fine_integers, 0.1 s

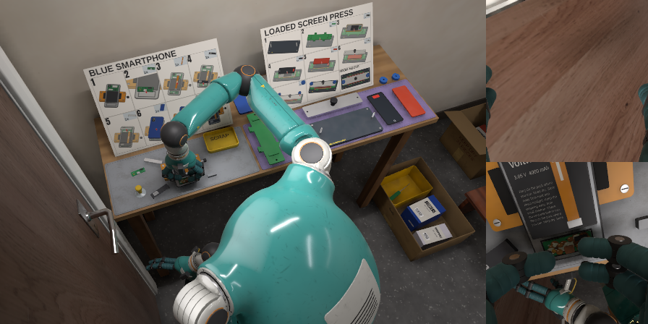R 415 -31 835, 0 -1 -100, -68 -74 1, 18, tips 0 -18 130, 12 17 130, -12 17 131. L 313 205 593, 47 53 -71, -80 -8 -59, 126, tips 0 75 145, 12 -74 147, -12 -74 147. Base. Camera -115 340 1903, 34 -42 -84, -77 -63 1
41517,-3103,83505,29180,-11351,55,1780,0,-1819,12990,1151,1664,13046,-1152,1676,13059,31329,20455,59289,-18716,14372,-736,12610,0,7511,14546,1152,-7405,14655,-1152,-7405,14655,0,0,0

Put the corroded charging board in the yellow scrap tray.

40826,-2739,83505,29089,-11637,60,1759,0,-1811,12991,1152,1675,13038,-1152,1688,13051,31345,20435,59334,-18714,14370,-745,12610,0,7511,14546,1151,-7408,14653,-1152,-7408,14653,-6,12,0
